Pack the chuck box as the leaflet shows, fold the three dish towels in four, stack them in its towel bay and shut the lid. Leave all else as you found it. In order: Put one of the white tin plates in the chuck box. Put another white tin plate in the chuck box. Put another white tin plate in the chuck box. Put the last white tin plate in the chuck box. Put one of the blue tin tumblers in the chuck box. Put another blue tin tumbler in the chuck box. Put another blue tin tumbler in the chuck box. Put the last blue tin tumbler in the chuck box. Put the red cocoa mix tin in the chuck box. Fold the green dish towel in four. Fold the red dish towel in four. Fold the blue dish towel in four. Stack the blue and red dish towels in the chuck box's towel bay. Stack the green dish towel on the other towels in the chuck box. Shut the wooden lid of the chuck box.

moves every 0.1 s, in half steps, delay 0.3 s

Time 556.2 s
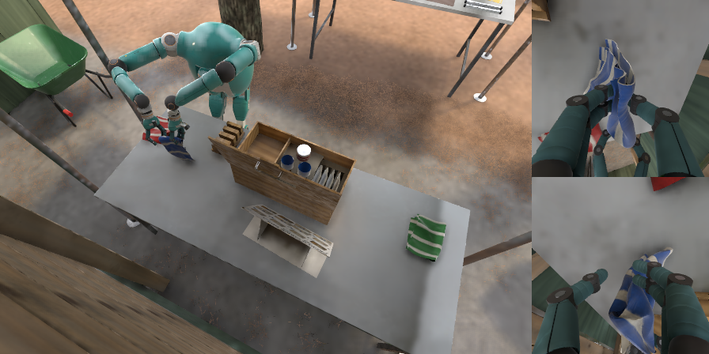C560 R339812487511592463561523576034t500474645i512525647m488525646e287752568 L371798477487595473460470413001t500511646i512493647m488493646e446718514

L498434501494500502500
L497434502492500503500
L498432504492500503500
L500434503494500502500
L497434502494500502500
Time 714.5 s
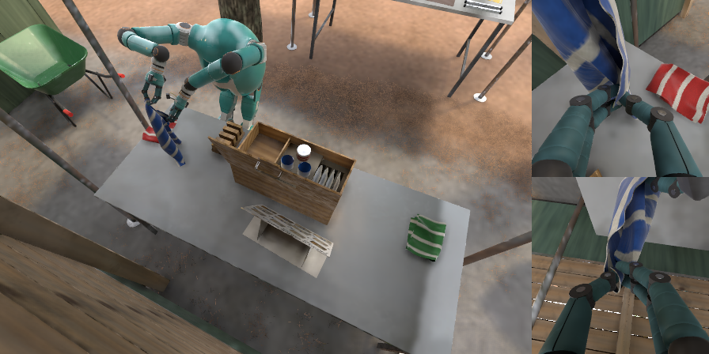C560 R349748497462569439591516461000t500496646i512502646m488504648e315717581 L360785503438564454463528589000t500505645i512497646m488496647e455706513

R493488503490524474500 L514478498499504487500
R493488503491524476500 L513478499499504489500
R493488503493524475500 L513476499499504489500
R494488505493526475500 L514476498499504489500e516484510
R494488505494526477500e500494504 L514476496499504489500e520492504
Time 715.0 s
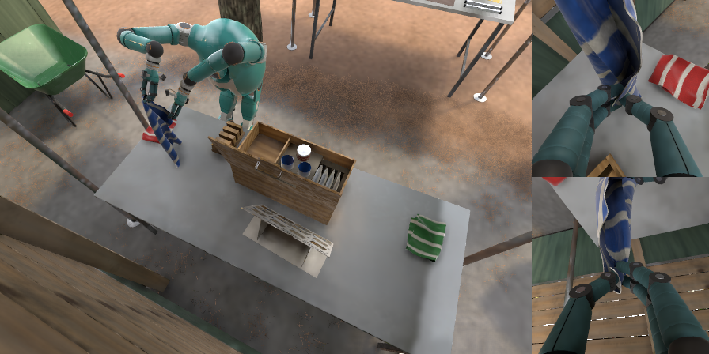C560 R347744498467573441581490442000t500496646i512502646m488504648e313718583 L364779503444570456469532590000t500505645i512497646m488496647e458697518

R495488502494526477500 L514478496499504487500e519492502
R495484504494526477500 L513472499498506490500e517490503
R494488505494528477500 L513478499499506489500e517494499
R494492505494528478500t500530480 L514482498501504488500e516498497
R495490504494528478500 L514480498499504489500e515496500
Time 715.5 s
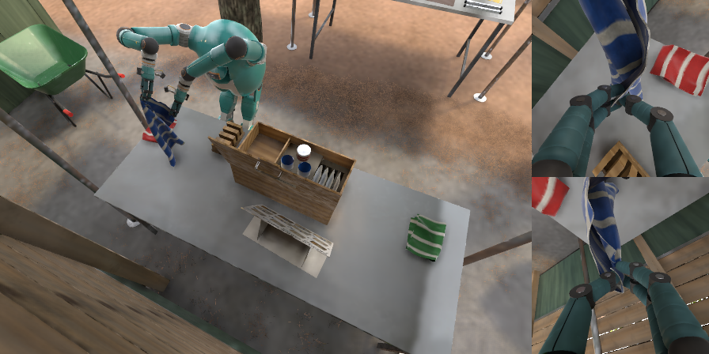C560 R346741499470577443560469427000t500496646i512502646m488504648e313717583 L368773503449575458476535591000t500504645i512497646m488496647e462693521

R495490504496528477500 L515478500499506489500e515492504
R496490506496528477500 L515476500499506489500
R494490507494528478500 L515478500501506488500
R494490507494530478500 L515480500501506488500
R497492508495530480500 L515480500500508491500
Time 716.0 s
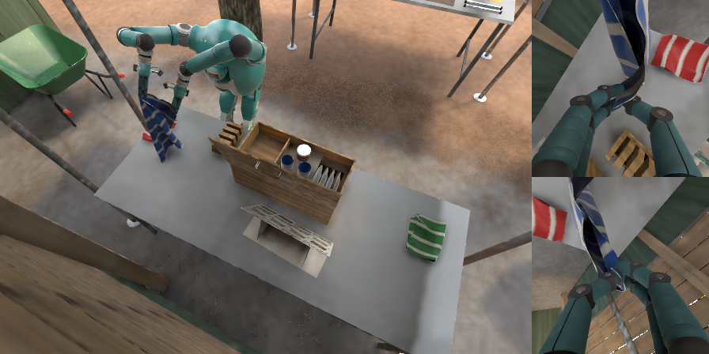C560 R344738501472580447532456416000t500496646i512502646m488504648e313716584 L372768503455580460485537592000t500504645i512497646m488496647e466691521

R497492508495530480500 L515478500500508491500
R498492510495530480500 L516478501502508490500
R498492510495530480500 L516480501502508490500
R498492510495530480500 L516480501502506490500
R499492512495530480500 L516480501500506491500
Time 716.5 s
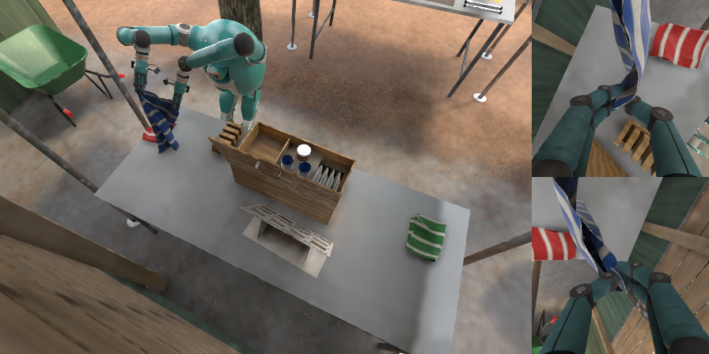C560 R343736503474583451498449414000t500497646i512502646m488504648e313716584 L377762503460584464494537593000t500504645i512497646m488496647e471690521

R500494513495530480500 L516480501500508491500
R500494513495530480500 L516480501502508490500
R500494513496528482500 L514482502502508490500
R500496509498518490500 L509490500
L503496501
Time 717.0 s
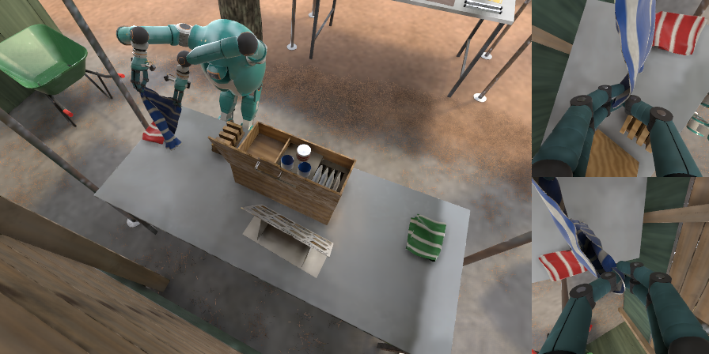C560 R343734506477586454465449422000t500497646i512503646m488503647e313716584 L381756504465588468504536593000t500503645i512498646m488496647e474690521

hold
hold
R501498506498514492500e501490506 L507492501500504496500
R501496513497526484500 L512482503501506493500
R503494516496532482500e500480515 L515478504503508492500e511506495
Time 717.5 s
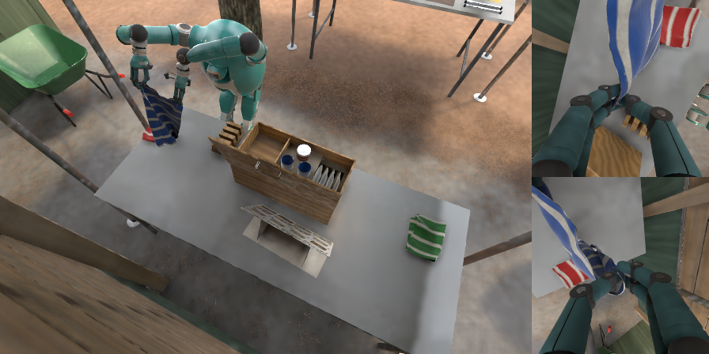C560 R343733508477587456451450428000t500497646i512503646m488503647e313716585 L383754504468590470509534594000t500503645i512498646m488496647e476689521

R504494518496532482500e500480515 L517480503503508492500e509510491
R504494518496532482500 L517480503503508492500
R504496518498532481500 L513478505503508492500
R507498519499532483500e500490509 L513480505502506490500
R505498520497532484500e501478517 L513480505503506492500
